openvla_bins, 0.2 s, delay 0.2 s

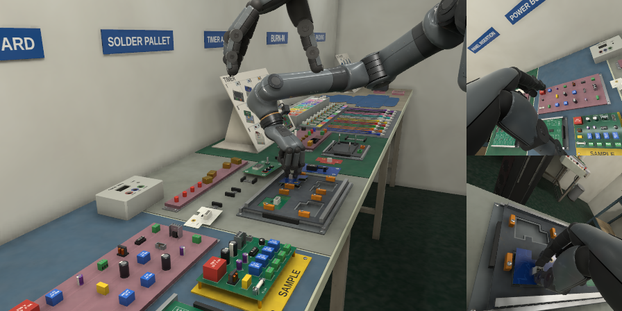R 158 48 1062, 2 95 31, 58 24 -78, 0, tips 16 37 123, 24 57 124, 6 45 63, -14 42 56. L 60 -131 553, 1 96 30, 100 0 -3, 96, tips 17 13 122, 29 -106 123, 6 -107 125, -18 -107 121. Base. Camera 401, -1 -96 -30

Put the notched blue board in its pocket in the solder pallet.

128 129 128 130 128 127 0 128 128 128 128 128 128 128 128 128 128 128 128 128 128 128 128 128 128 255 128 128 128 128 128 128 128 128 128 128 128 128 128 128 128
